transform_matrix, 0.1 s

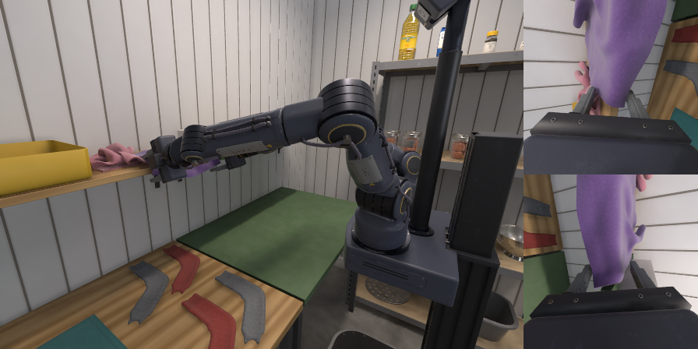R 593 318 410, 93 15 -34, 34 5 94, 70. L 602 530 417, 93 -3 -38, -38 2 -93, 57. Base. Camera -37 904 585, 56 -79 -27, -82 -58 1
right matrix: -0.157 0.336 0.929 0.593 0.988 0.054 0.147 0.318 -0.001 0.940 -0.341 0.410; gripper: 0.070
left matrix: -0.036 -0.377 0.925 0.602 -0.999 0.017 -0.032 0.530 -0.004 -0.926 -0.377 0.417; gripper: 0.057
base: 0.000 0.000 0.000

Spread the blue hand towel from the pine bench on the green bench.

right matrix: -0.157 0.333 0.930 0.586 0.988 0.054 0.147 0.317 -0.001 0.941 -0.338 0.413; gripper: 0.047
left matrix: -0.036 -0.377 0.926 0.596 -0.999 0.016 -0.032 0.531 -0.003 -0.926 -0.377 0.418; gripper: 0.044
